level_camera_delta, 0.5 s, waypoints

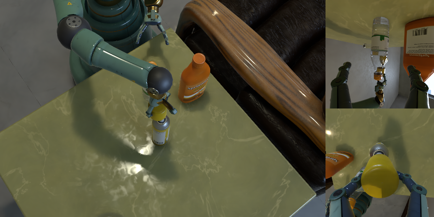R 18 1026 428, 0 100 0, -69 0 -73, 44, tips 0 -28 95, 0 28 96. L 1 1124 707, -1 37 -93, 100 0 -1, 83, tips 0 50 96, 0 -50 97. Camera 1272, 3 92 38, 100 -3 0

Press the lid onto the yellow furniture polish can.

R510514491500500500485t500536483i500451466 L500500500t500501500i500499500
